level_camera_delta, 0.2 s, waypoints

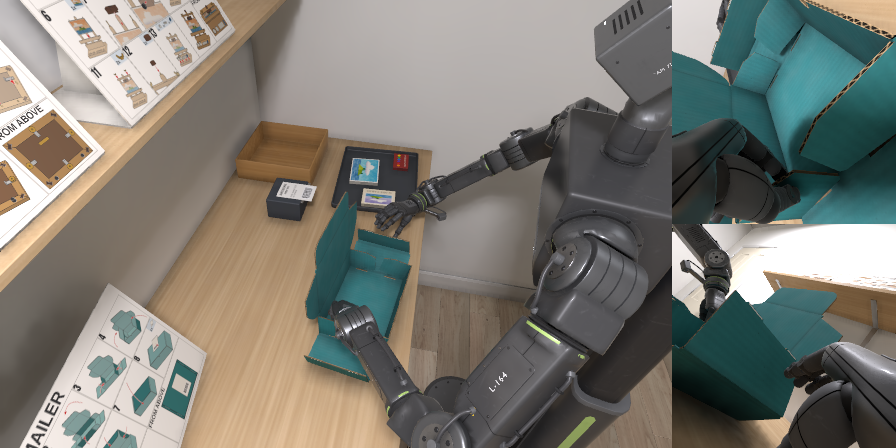R 166 904 927, -59 65 -48, -50 -76 -41, 81, tips 13 -10 103, 18 89 104, 3 90 105, -11 90 102, -24 88 86. L 16 912 599, -36 93 7, -19 0 -98, 0, tips 13 -38 103, 14 -48 104, 6 -38 53, -9 -36 47, -18 -35 43. Base. Camera 1763, 1 69 73, 100 -1 0

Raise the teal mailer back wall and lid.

R499500501501499499500t500501500i500500500m500501500l501500500 L498504499499500499501t506476486i505524487m500500500r500500500l501501501 B500500500
